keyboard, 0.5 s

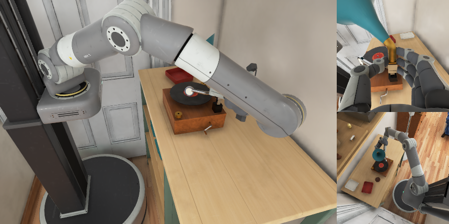R 197 383 616, -22 33 92, 97 19 16, 18, tips 0 -22 175, 30 14 177, 0 20 177, -30 21 177. Base. Camera 550, 0 62 78, 100 -1 0

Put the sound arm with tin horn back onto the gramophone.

> a3 f5 s5 i5 l3 x15
